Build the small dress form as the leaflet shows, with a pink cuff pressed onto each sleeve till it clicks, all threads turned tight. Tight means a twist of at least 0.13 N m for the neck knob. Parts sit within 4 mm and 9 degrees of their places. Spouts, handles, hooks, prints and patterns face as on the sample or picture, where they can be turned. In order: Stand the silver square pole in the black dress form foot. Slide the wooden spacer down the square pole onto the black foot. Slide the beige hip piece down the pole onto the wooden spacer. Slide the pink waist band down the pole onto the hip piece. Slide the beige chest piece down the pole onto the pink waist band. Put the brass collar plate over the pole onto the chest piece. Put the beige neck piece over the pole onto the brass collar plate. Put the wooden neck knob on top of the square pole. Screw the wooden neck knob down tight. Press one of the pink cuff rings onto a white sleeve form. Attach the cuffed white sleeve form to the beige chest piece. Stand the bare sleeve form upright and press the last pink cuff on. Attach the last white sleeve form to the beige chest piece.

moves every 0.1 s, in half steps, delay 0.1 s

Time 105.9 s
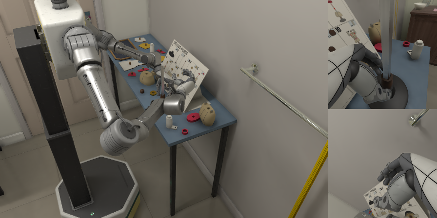C540 R516683543467503594594496533036t514524634i526577635m507577635r489543571e458665420 L496753595480585452407499537046t514480634i525418636m507418636r489457571e402695661

L506458522
L505472516
L502484508
hold
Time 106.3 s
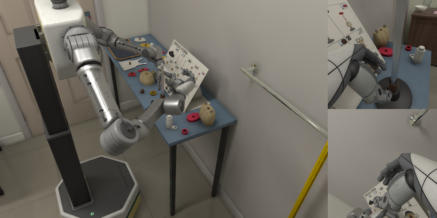C540 R516683543467503594594496533036t514524634i526577635m507577635r489543571e458665420 L498746599480586452407499537049t513482634i526417636m507416635r489457571e403691665

hold
hold
L493498511
L487498524
L477500547
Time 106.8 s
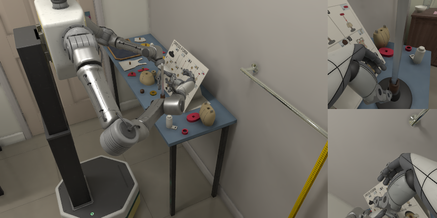C540 R516683543467503594594496533036t514524634i526577635m507577635r489543571e458665420 L498745600480585452407499537049t513482634i526417636m507416635r489457571e403691666

L469500565
L465498574
L467498569
L475498552
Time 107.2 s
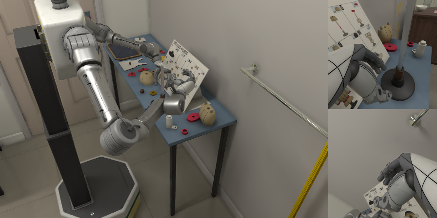C540 R516683543467503594594496533036t514524634i526577635m507577635r489543571e458665420 L492745612481586452407500537049t513482634i526417636m507416635r489457571e396688673

L483498534
L490500515
L496500505
hold
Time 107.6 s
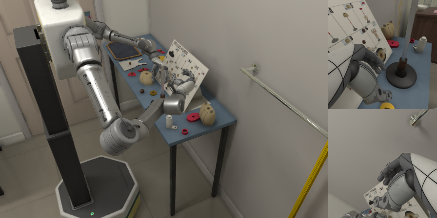C540 R516683543467503594594496533036t514524634i526577635m507577635r489543571e458665420 L488745620481586452407500537049t513482634i526417636m507416635r489457571e392685676

hold
B499500500
B490499500
B476498500
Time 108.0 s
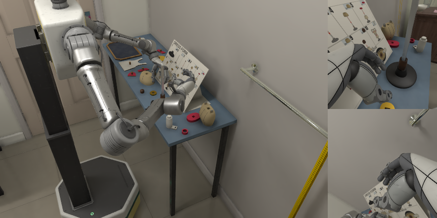C540 R516683543467503594594496533036t514524634i526577635m507577635r489543571e456665419 L488746620480585452407499537049t513482634i526417636m507416635r489457571e391685676

B461496499
B454496498
B455496499
B466497499
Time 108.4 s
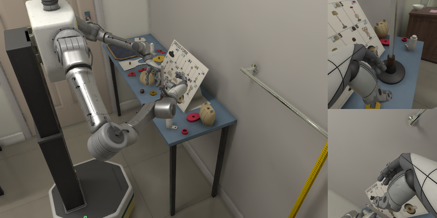C540 R504683536468503595594496533036t514524634i526577635m507577635r489543571e444665412 L476745613480585452407499537049t513482634i526417636m507416635r489457571e379685669

B483498500
hold
hold
hold
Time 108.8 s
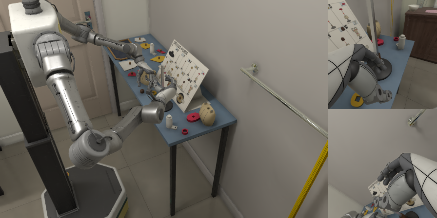C540 R495683531468503595595495532036t514524634i526577635m507577635r489543571e437665408 L468745607480586452407500537049t513482634i526417636m507416635r489457571e372685664

hold
hold
hold
hold
